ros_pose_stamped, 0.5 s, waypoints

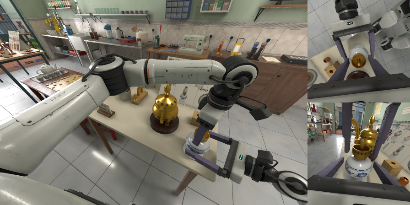R 425 -75 74, 39 88 -27, 91 -40 0, 118. L 421 -85 132, 0 0 -100, -89 46 0, 75. Base. Camera 151 26 491, 72 23 -65, 30 -95 0
right_pose: {position: {x: 0.4247, y: -0.0754, z: 0.0741}, orientation: {x: -0.669, y: -0.435, z: -0.504, w: 0.329}}
right_gripper: {position: 0.1176}
left_pose: {position: {x: 0.4208, y: -0.0846, z: 0.1321}, orientation: {x: -0.519, y: 0.855, z: -0.002, w: 0.000}}
left_gripper: {position: 0.0748}
base: {forward: 0.0000, left: 0.0000, turn_left: 0.000}

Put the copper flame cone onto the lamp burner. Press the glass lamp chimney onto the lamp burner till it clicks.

right_pose: {position: {x: 0.4201, y: -0.0866, z: 0.0808}, orientation: {x: -0.669, y: -0.436, z: -0.504, w: 0.330}}
left_pose: {position: {x: 0.4217, y: -0.0844, z: 0.1329}, orientation: {x: -0.875, y: 0.483, z: -0.001, w: 0.001}}
